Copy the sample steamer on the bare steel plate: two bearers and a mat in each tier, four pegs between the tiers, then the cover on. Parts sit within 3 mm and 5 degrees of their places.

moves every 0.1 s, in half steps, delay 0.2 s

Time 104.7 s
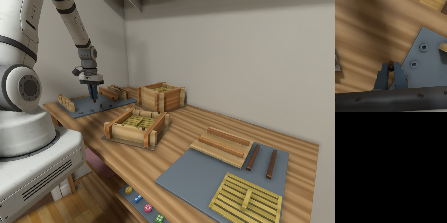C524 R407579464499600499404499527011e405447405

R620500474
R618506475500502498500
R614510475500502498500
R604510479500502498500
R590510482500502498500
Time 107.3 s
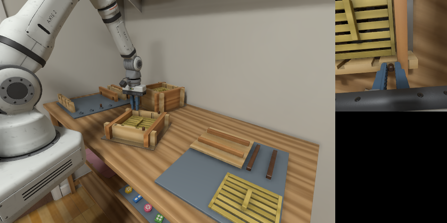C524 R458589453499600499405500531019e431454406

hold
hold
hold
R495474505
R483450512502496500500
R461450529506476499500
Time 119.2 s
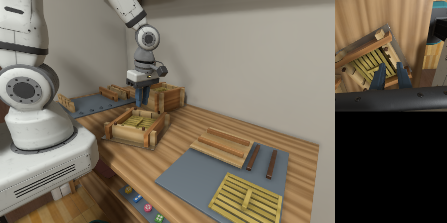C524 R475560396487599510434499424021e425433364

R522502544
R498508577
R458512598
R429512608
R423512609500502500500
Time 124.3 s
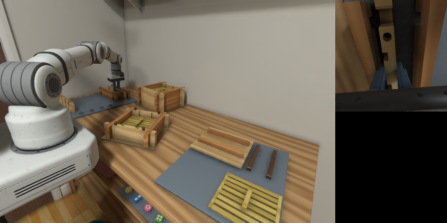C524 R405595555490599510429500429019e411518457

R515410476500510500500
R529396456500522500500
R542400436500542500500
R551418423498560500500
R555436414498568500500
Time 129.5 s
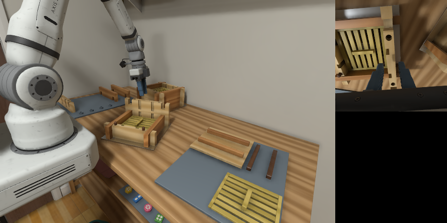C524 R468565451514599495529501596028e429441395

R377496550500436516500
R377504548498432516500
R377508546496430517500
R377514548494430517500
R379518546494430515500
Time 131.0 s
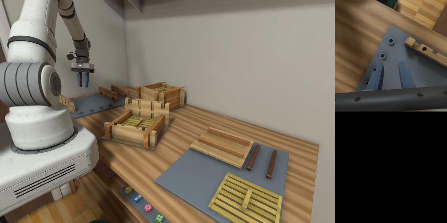C524 R374570487500596474400502506028e391463429

R393522544486434498500
R397522544487436496500
R408520540489444493500
R423516532491452495500
R443512526494462497500
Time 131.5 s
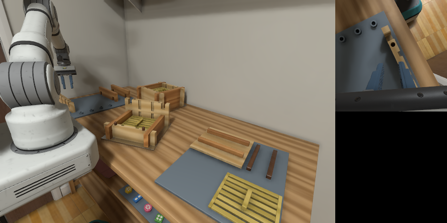C524 R349576497518592467412500453028e373484439

R458508520498472496500
R477504511500486498500
hold
R502500502500500500500
hold
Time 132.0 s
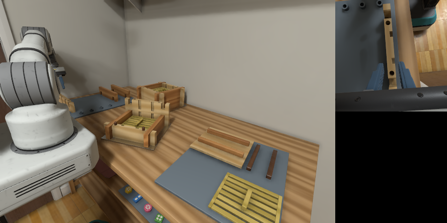C524 R335579504532590469430500428028e361507442

hold
R512504486
R529510474
R540518463
R542528462500502500500
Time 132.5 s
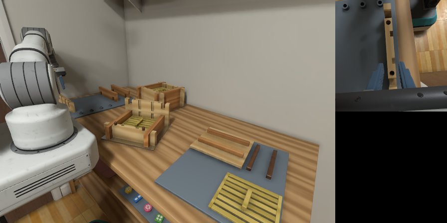C524 R336579503532590469430500428028e362505442

R529536474
R515542488
R503544496
R500540498
R498532500
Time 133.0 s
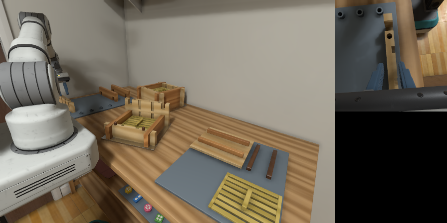C524 R344587496532590469430500429028e365494440

R500526500
R500516500
hold
hold
hold
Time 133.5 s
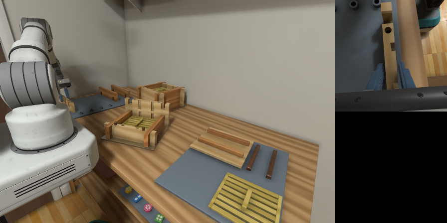C524 R344595495532590469430500429028e364498441

R500498500500500500472
hold
hold
hold
hold
hold
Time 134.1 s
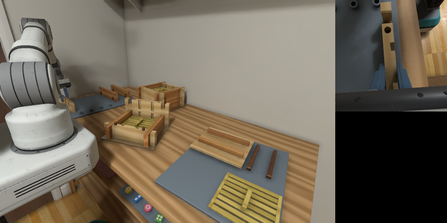C524 R344595495532590469430500429020e364498441

R502484498
R504456498
R516428486500504500500
R538412469500510500500
R562414450500526500500
R578430435500544500500
R587450426498556500500
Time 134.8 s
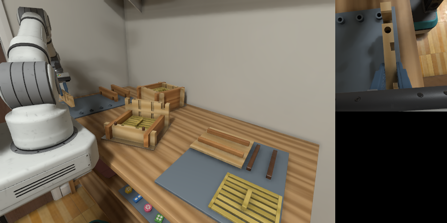C524 R347583492531590468428500431019e368487437

R593464423498564500500
R595474421498566500500
R595480421498568498500
R595486421498568498500
R595490423500566500500
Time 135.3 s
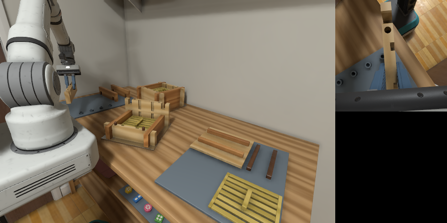C524 R369570474512590458404500473019e387462427

R595494423500566500500
R595496423498566500500
R595500425498566500500
R595500427500566498500
R595502427500566498500
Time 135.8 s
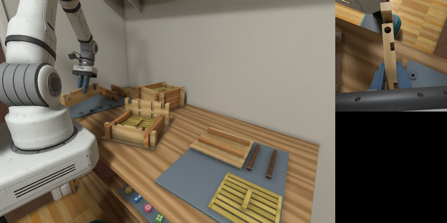C524 R394568453486590458406500533019e406448413

R595504427498564500500
R596506429498564500500
R598508431500566498500
R598510429500566498500
R598510429498564498500
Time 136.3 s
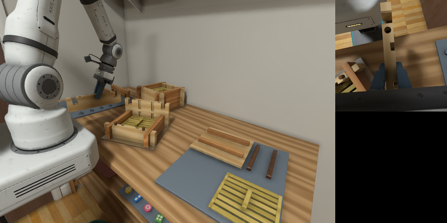C524 R421569433463589476446500584019e425440394

R600510433498564498500
R600512435500564498500
R593512440500558500500
R582510447498550500500
R565508457498540498500
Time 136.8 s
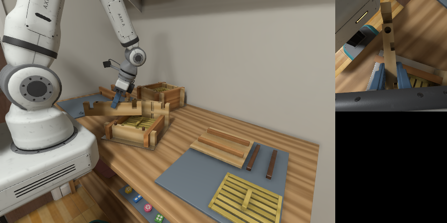C524 R444571416456590498497500600019e436438384

R550506465500530498500
R531504478500520498500
R515502490
hold
hold
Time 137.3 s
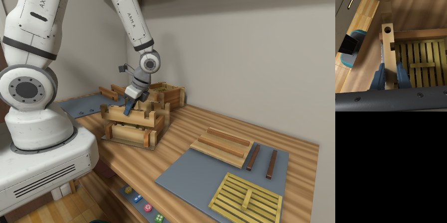C524 R459573406458590513531500595019e443439376

R500508500
R500518500
R500522500
R500520500
R500520500
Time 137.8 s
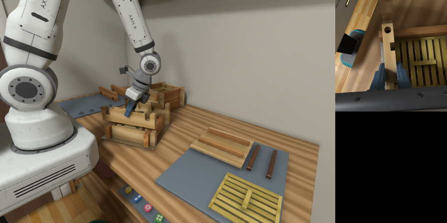C524 R459575406458590513531501595019e445440377

R500520500
hold
R500506500
hold
hold
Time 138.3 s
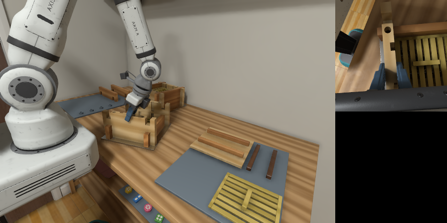C524 R459580406458590513531501595020e449442379

R500506500500500500510
R500506500500500500509
hold
hold
hold
hold
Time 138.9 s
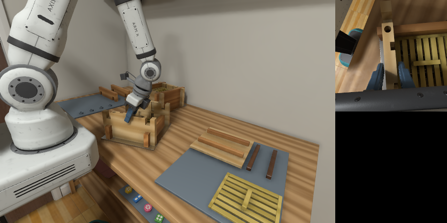C524 R459581406458590513531501595028e450443380

hold
hold
R500468500
R499436506
R484418530500496498500
R466420561500490498500
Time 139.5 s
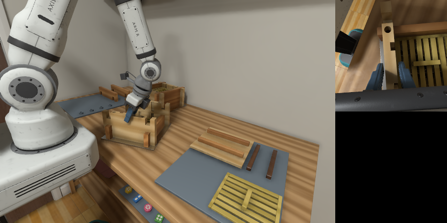C524 R459578406458590513531501595028e448441379

R453438589499472496500
R445462602499456494500
R441482608499442492500
R440492611501436492500
R440498613503432490500
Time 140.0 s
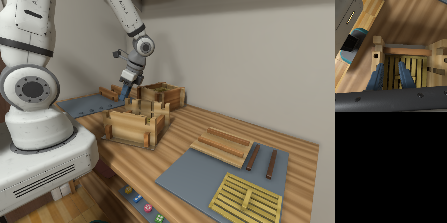C524 R449561425460592502508501600028e430436381

R442502612503432490500
R442506614505432491500
R442510614507432491500
R442512614509432491500
R442514614509432493500
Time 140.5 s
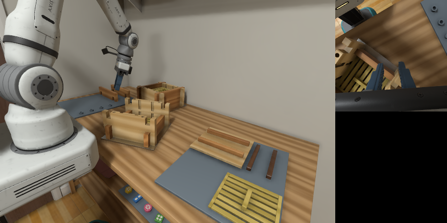C524 R434561454474595483450501587028e424442401

R442516616509432495500
R445516618509432495500
R443516618511432494500
R443518618512434496500
R443518618514434498500
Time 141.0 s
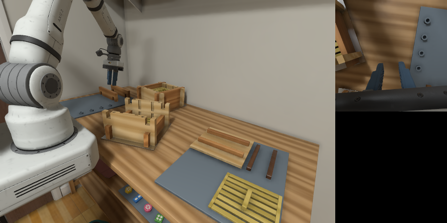C524 R420564484492598480409501542028e415454421

R443518618514432500500
R441518619512432500500
R441520619512432502500
R441520619513432504500
R442518614513434504500
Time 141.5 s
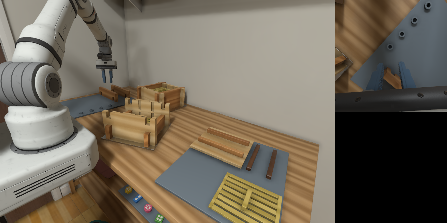C524 R406568511502599487401500489028e407468435

R449516603511442505500
R457516588509450505500
R467512569507462505500
R476508549506472503500
R487504526504484501500
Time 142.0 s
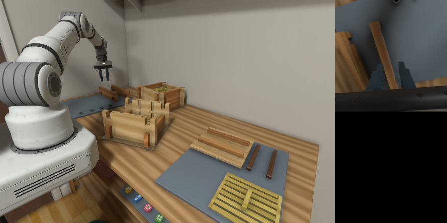C524 R391573541502600497423499436028e399499452

R495502509
hold
hold
R512526498
R524552497
